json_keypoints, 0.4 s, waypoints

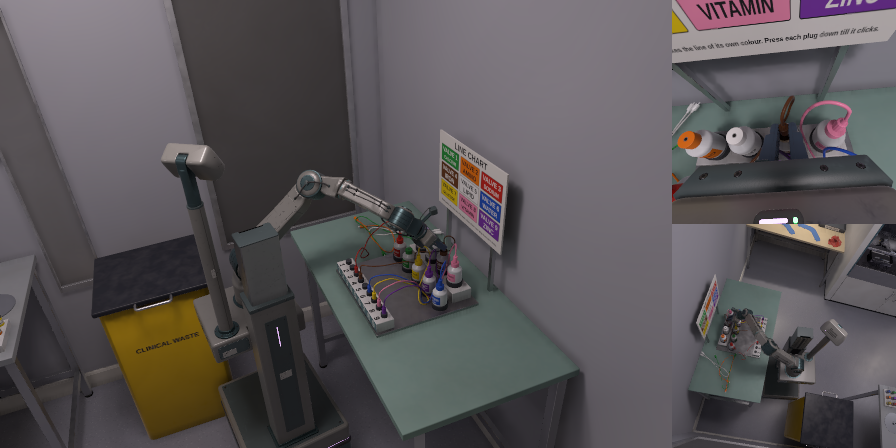R -287 -627 173, -7 -70 -71, -99 11 -1, 12. Base. Camera -1606 340 1295, 78 -33 -53, -44 -89 -9
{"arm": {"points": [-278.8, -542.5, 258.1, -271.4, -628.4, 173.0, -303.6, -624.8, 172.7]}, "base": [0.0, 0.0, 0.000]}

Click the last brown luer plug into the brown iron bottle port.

{"arm": {"points": [-279.0, -542.0, 260.0, -263.4, -628.6, 174.8, -311.5, -623.3, 174.4]}, "base": [0.0, 0.0, -0.001]}
